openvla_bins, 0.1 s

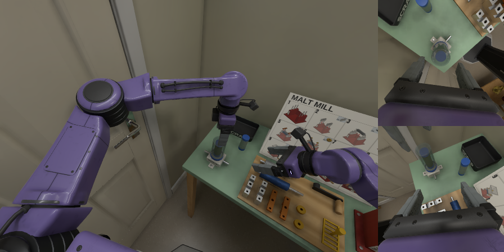R 269 116 542, -47 11 88, 75 -48 46, 94. L 125 30 589, 0 70 72, -8 72 -69, 78. Base. Camera 625, 0 -70 -72

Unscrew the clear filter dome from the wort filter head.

128 128 128 128 128 128 255 128 137 138 128 129 129 210 128 128 128
